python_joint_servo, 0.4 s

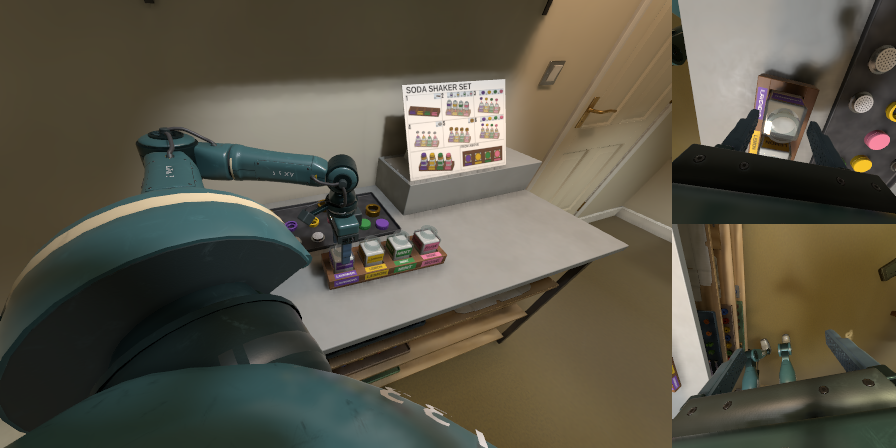R joints 113 39 -101 82 -73 97 -137, 516 -220 280, 0 0 -100, 0 -100 0, 110. L joints 71 90 -81 124 -95 82 14, 327 383 97, 0 -1 -100, 36 93 -1, 67. Torso joints 375. Base. Head 54 40. Camera 80 68 513, 45 62 -64, 81 -59 0
right.servo_j([1.979, 0.676, -1.757, 1.434, -1.268, 1.686, -2.395])
right.gripper.move(0.110)
left.servo_j([1.247, 1.565, -1.408, 2.172, -1.660, 1.431, 0.242])
left.gripper.move(0.067)
torso.move(0.375)
base.move(0.000, 0.000, 0.000)
head.move(0.937, 0.697)

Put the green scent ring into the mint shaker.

left.servo_j([1.371, 1.760, -1.441, 2.163, -1.571, 1.485, -0.091])
left.gripper.move(0.058)
head.move(0.934, 0.697)
